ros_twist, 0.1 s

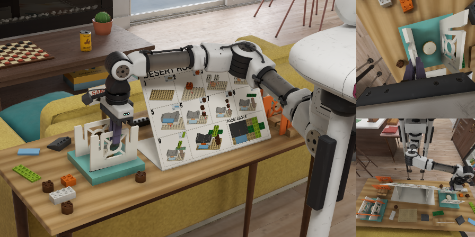R 718 339 114, 5 3 -100, 100 -5 5, 5. Camera -570 1080 933, 72 -53 -45, -58 -81 4

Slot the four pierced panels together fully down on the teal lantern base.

twist: {linear: {x: 0.012, y: 0.004, z: -0.015}, angular: {x: -0.06, y: 0.10, z: 0.04}}
gripper: {position: 0.000}
